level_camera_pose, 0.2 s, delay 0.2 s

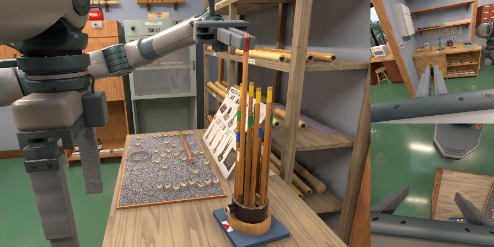R -140 211 278, 0 100 0, -14 0 99, 128. L 119 8 527, 22 18 -96, -97 0 -22, 9. Base. Camera 489, -1 31 95, 100 3 0
R465553319500600500486500599128 L530502382522518404403500478009 B500500500

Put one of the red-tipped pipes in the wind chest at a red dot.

L542503383523518404403500477000
